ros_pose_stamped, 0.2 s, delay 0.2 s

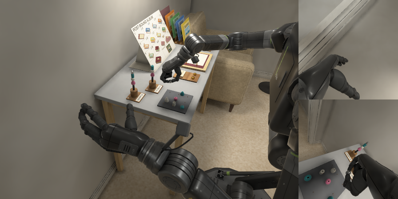R 483 -128 101, -1 0 -100, 87 50 -1, 2, tips 17 34 106, 19 58 107, 7 44 64, -10 42 58, -22 41 52. L 474 362 336, 76 -65 5, -60 -73 -32, 96, tips 15 12 123, 21 -106 124, 4 -106 125, -13 -107 122, -28 -104 102. Base. Camera 221 640 662, 34 -69 -64, -90 -43 -2
right_pose: {position: {x: 0.4834, y: -0.1284, z: 0.1012}, orientation: {x: -0.501, y: -0.866, z: 0.003, w: 0.002}}
right_gripper: {position: 0.0022}
right_thumb: {thumb_x: 0.0175, thumb_y: 0.0338, thumb_z: 0.1059}
right_index: {index_x: 0.0186, index_y: 0.0582, index_z: 0.1074}
right_middle: {middle_x: 0.0066, middle_y: 0.0439, middle_z: 0.0645}
right_ring: {ring_x: -0.0098, ring_y: 0.0423, ring_z: 0.0576}
right_little: {little_x: -0.0217, little_y: 0.0414, little_z: 0.0522}
left_pose: {position: {x: 0.4743, y: 0.3617, z: 0.3362}, orientation: {x: 0.601, y: -0.341, z: 0.711, w: 0.136}}
left_gripper: {position: 0.0960}
left_thumb: {thumb_x: 0.0150, thumb_y: 0.0119, thumb_z: 0.1231}
left_index: {index_x: 0.0211, index_y: -0.1056, index_z: 0.1242}
left_middle: {middle_x: 0.0040, middle_y: -0.1062, middle_z: 0.1253}
left_ring: {ring_x: -0.0126, ring_y: -0.1069, ring_z: 0.1215}
left_little: {little_x: -0.0282, little_y: -0.1044, little_z: 0.1022}
base: {forward: 0.0000, left: 0.0000, turn_left: 0.000}

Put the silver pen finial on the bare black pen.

right_pose: {position: {x: 0.5180, y: -0.1374, z: 0.1224}, orientation: {x: -0.362, y: -0.932, z: -0.002, w: 0.002}}
right_gripper: {position: 0.0000}
right_thumb: {thumb_x: 0.0177, thumb_y: 0.0373, thumb_z: 0.1044}
right_index: {index_x: 0.0195, index_y: 0.0532, index_z: 0.1054}
right_middle: {middle_x: 0.0066, middle_y: 0.0452, middle_z: 0.0635}
right_ring: {ring_x: -0.0106, ring_y: 0.0426, ring_z: 0.0569}
right_little: {little_x: -0.0216, little_y: 0.0419, little_z: 0.0508}
left_pose: {position: {x: 0.4746, y: 0.3617, z: 0.3360}, orientation: {x: 0.601, y: -0.341, z: 0.711, w: 0.135}}
